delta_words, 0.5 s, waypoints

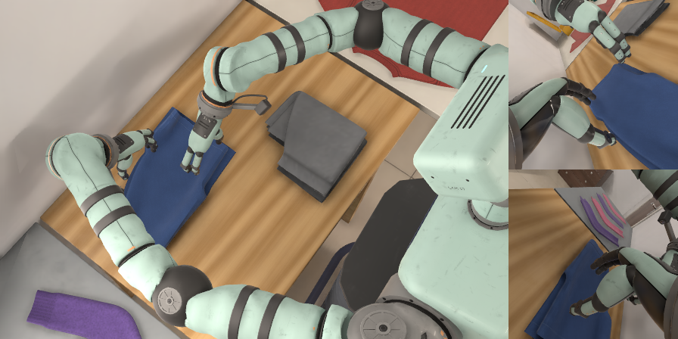R -85 1069 471, 0 100 1, -60 1 -80, 64, tips 13 1 105, 18 77 105, 3 78 105. L -217 1070 458, 0 100 0, -60 0 -80, 63, tips 12 -1 104, 18 -77 105, 3 -77 105. Base. Camera 1177, 1 92 38, 100 -1 0

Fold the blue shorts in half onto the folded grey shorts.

R left 3 near 20 tipaway 0 open 1t500500500i500500500m500500500 L right 0 close 1t500500500i500500500m500500500 B509481500
